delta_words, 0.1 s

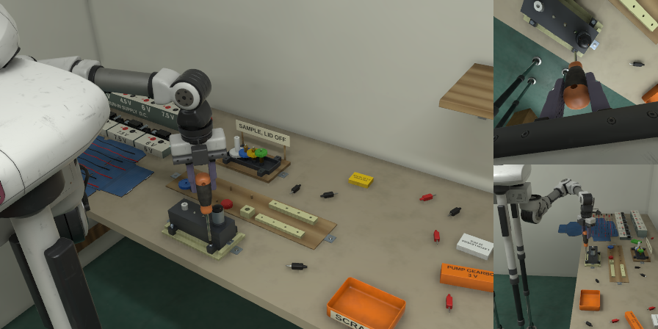R -136 688 985, 0 100 -1, 99 0 17, 31. Camera 892, -3 55 84, 100 6 0

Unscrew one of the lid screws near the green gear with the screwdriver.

R right 4 down 3 away 1 ccw 31 close 9
